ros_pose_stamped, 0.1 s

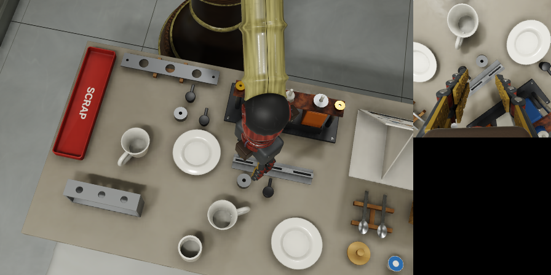R 631 481 161, 1 0 -100, -28 -96 0, 48. Camera 965 582 1221, -29 -19 -94, -57 82 0
pose: {position: {x: 0.6305, y: 0.4807, z: 0.1610}, orientation: {x: -0.990, y: 0.144, z: -0.003, w: 0.002}}
gripper: {position: 0.0481}

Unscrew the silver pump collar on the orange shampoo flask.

pose: {position: {x: 0.5962, y: 0.4892, z: 0.1925}, orientation: {x: -0.943, y: 0.332, z: -0.001, w: -0.001}}
